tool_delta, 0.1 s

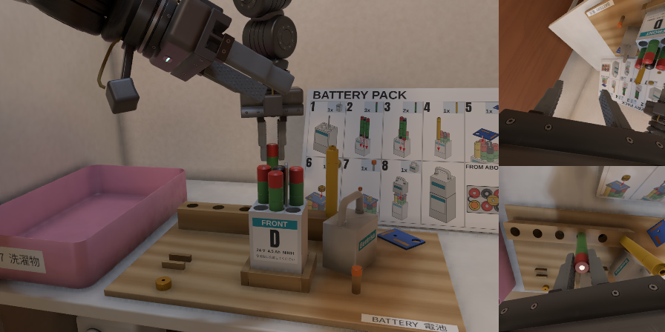R 36 205 808, 0 100 0, 100 0 4, 21. L 17 49 488, 84 50 21, -37 22 90, 60. Camera 1178, -1 27 96, 100 4 0

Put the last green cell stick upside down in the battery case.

R501500454502499499479 L500499500
